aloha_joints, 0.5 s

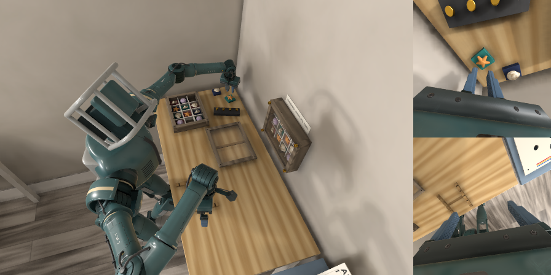R joints 131 53 -102 116 -59 98 -118, 358 -213 321, 0 0 -100, 0 -100 0, 110. L joints 78 69 -83 52 -100 76 -129, 475 660 88, 10 19 -98, -92 40 -1, 23. Torso joints 352. Base. Camera 376 -587 1180, -2 62 -78, 100 4 0
[1.362, 1.206, -1.449, 0.904, -1.743, 1.319, -2.257, 0.20, 2.283, 0.933, -1.785, 2.022, -1.037, 1.718, -2.058, 1.00, 0.352, 0.000, 0.000, 0.000]

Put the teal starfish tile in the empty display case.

[1.321, 1.172, -1.453, 0.841, -1.730, 1.269, -2.269, 0.20, 2.282, 0.932, -1.785, 2.022, -1.037, 1.718, -2.058, 1.00, 0.352, 0.000, 0.000, 0.000]
